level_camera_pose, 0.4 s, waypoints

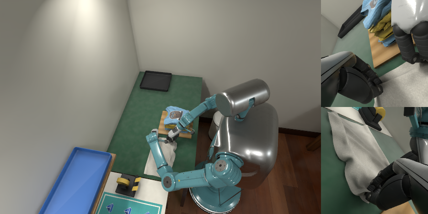R 30 1181 618, -6 100 -2, -93 -6 -36, 0, tips 16 42 122, 21 56 124, 4 55 123. L -93 1180 630, 0 100 -1, 6 -1 -100, 0, tips 16 -42 122, 20 -56 124, 4 -56 124. Base. Camera 1195, -4 78 62, 100 5 0
R507795405494600498407494464000t500500500i500500500m500500500 L477795408500600499506499400000t500500500i500500500m500500500 B500500500

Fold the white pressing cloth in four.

R507791404t501511496i499492497m500499500 L477792407500600498506499400000t501490496i500508497m501503499
